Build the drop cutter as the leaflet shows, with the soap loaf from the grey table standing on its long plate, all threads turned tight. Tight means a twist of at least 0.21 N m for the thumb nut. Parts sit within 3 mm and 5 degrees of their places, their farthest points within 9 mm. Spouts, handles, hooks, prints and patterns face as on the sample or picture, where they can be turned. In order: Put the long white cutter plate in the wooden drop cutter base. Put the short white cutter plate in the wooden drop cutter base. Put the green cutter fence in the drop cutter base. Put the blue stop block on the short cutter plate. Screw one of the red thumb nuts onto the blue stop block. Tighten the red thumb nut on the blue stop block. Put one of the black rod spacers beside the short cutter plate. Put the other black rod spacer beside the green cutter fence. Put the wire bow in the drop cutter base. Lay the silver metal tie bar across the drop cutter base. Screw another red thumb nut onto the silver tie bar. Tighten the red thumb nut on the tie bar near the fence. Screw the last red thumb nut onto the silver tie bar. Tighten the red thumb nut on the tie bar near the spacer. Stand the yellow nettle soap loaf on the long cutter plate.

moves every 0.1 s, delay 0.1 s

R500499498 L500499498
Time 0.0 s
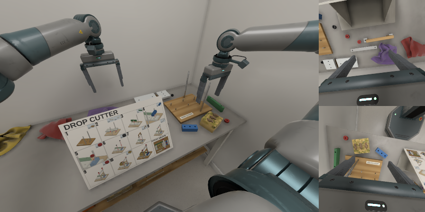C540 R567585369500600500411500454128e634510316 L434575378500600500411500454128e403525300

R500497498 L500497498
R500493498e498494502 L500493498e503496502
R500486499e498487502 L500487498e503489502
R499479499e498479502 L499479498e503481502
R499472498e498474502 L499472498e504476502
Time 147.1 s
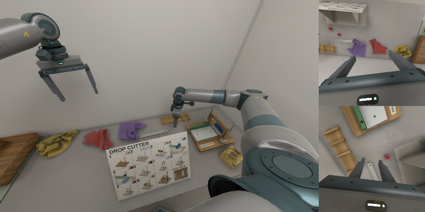C540 R530657385501600500476500403052e607578352 L407575358500600500411500454128e376526281

R431522497500475501500
R431521497501475500500
R433520497501476500500
R442516497501479500500e443512513
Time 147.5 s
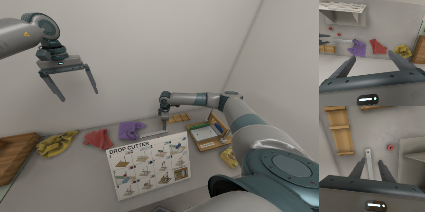C540 R509665384500600500504500400052e589585359 L408575358500600500411500454128e376526281

R454512498501483500500
R471507498
R485503498500494501500
hold
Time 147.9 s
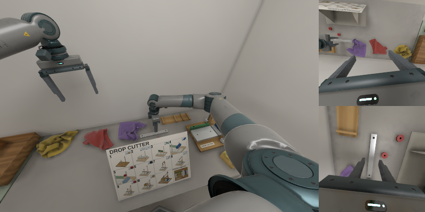C540 R493669384501600500524500403052e574588362 L408575358500600500411500454128e376526281

R499499499
hold
hold
hold
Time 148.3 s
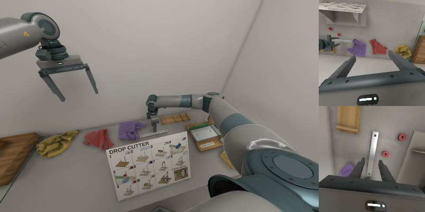C540 R492670384500600500526500403052e573588362 L408575358500600500411500454128e376526281

hold
hold
R501499499
hold
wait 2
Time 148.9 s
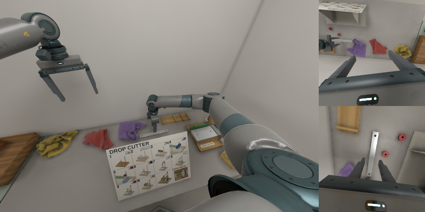C540 R492670384500600500526500403052e573588362 L408575358500600500411500454128e376526281

R500512499
R499524500
R499535499
R499538500
R500536500
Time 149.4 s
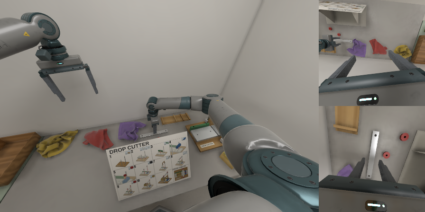C540 R492676384500600500526500403052e572591362 L408575358500600500411500454128e376526281

R500532499501500500500
R500521499
hold
hold
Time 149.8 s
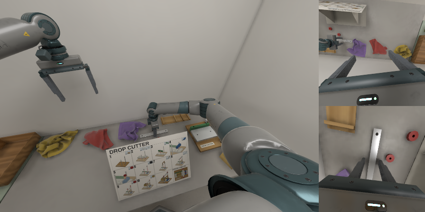C540 R492686384500600500526500403052e570596360 L408575358500600500411500454128e376526281

hold
hold
R500499499500500500460
hold
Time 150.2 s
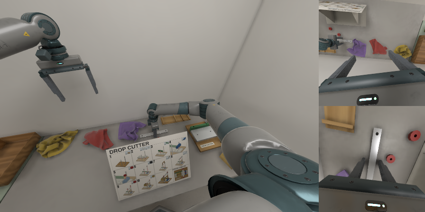C540 R492687384500600500526500403050e570597360 L408575358500600500411500454128e376526281

hold
hold
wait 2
R501490498
R502480498500501500500
